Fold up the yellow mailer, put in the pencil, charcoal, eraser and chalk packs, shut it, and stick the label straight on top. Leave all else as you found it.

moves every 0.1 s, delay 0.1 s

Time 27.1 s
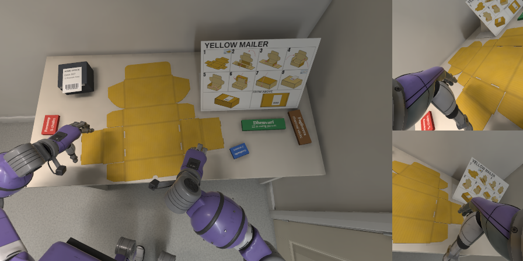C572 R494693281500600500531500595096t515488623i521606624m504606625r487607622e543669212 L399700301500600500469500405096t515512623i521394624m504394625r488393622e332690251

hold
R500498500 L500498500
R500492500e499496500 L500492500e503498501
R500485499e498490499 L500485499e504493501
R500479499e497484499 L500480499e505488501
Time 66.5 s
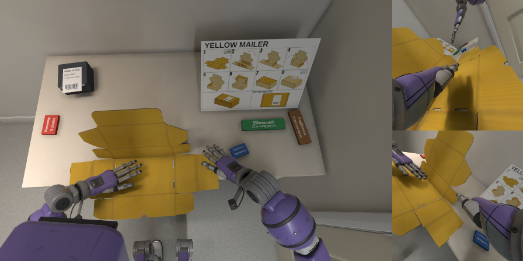C572 R520704273490598485452508587029t556604574i526642599m505653602r483644598e580674202 L427730270526596510419528449030t555396574i527356596m504347603r482355598e366707189

hold
R501500500
hold
hold
hold
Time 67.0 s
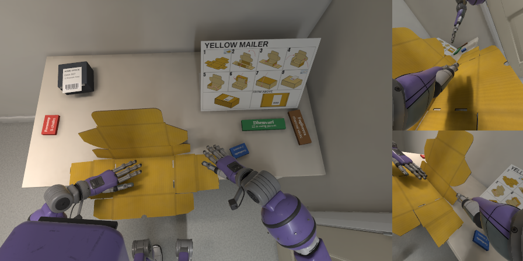C572 R520704273490598485451508587029t556604574i526642599m505653602r483644597e580673202 L427730270526596510419528449030t555396574i527356596m504347602r482355598e366707189

B494501501
B481502505
B466502511
B456502514
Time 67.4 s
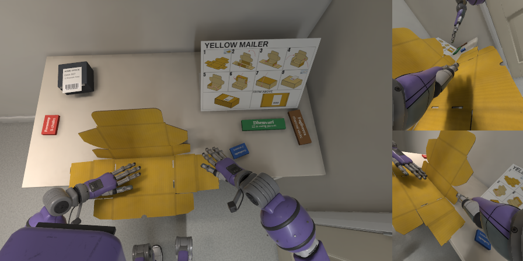C572 R518704268490598485450508586029t556604574i526642599m505653602r483644597e579673197 L425731263526596510419528448030t555396574i527356596m504347602r482355598e365707181

B456503513
B466503510
B483501505
hold
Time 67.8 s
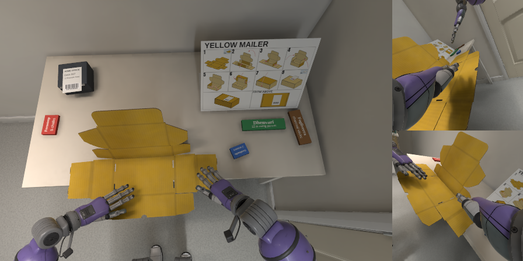C572 R515703253490598485448507585029t556604574i526642599m505653602r483644597e578674185 L422730246526596512421528445030t555396574i527356596m504347602r482355598e365707163

hold
R500501501
hold
hold
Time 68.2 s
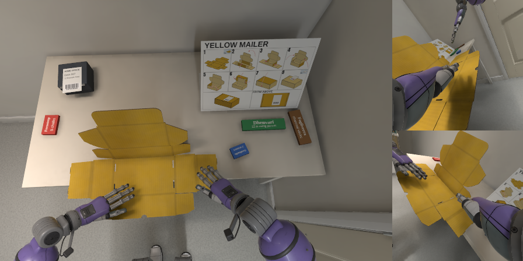C572 R515704255490598485448508585029t556604574i526642599m505653602r483644597e578674186 L422730247526596511421528445030t555396574i527356596m504347602r482355598e365707164

hold
hold
hold
Ri501502498
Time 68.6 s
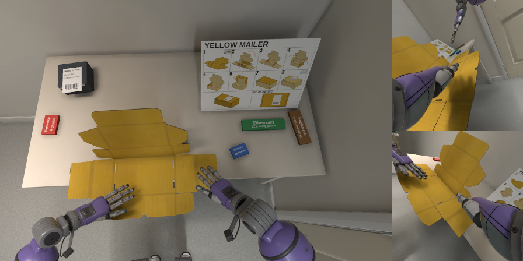C572 R515704255490598485448508585029t556604574i526642599m505653602r483644597e578674186 L422730247526596511421528445030t555396574i527356596m504347602r482355598e365707164

Rt507495502i500499501m500499501
Rt521474516i498487512m500490509r500496505
Rt518445534i496473521m499474518r502489511
Rt490419545i495472520m499467518r504475519
